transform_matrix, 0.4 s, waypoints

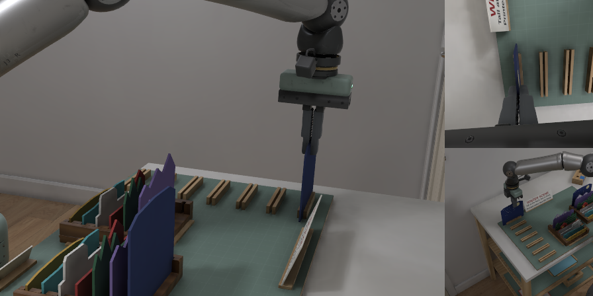R 572 385 124, 0 0 -100, -100 0 0, 2. Base. Camera 694 -639 413, -25 93 -28, 96 27 5
matrix: 0.000 -1.000 -0.003 0.572 -1.000 0.000 0.001 0.385 -0.001 0.003 -1.000 0.124; gripper: 0.002
base: 0.000 0.000 0.000

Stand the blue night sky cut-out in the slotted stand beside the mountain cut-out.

matrix: 0.001 -1.000 -0.002 0.552 -1.000 -0.001 0.006 0.362 -0.006 0.002 -1.000 0.162; gripper: 0.000
